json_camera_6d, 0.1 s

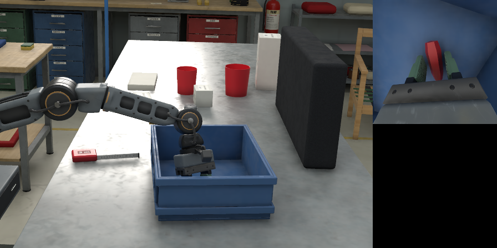R 34 179 1545, 16 99 -1, -86 14 -49, 42. Camera 705, 3 -94 -33
{"arm": {"position": [0.034, 0.179, 1.545], "rotation": [0.485, -0.085, -0.870, -0.859, 0.140, -0.493], "gripper": 0.042}}

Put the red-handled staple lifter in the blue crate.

{"arm": {"position": [0.034, 0.179, 1.545], "rotation": [0.486, -0.084, -0.870, -0.859, 0.140, -0.493], "gripper": 0.077}}
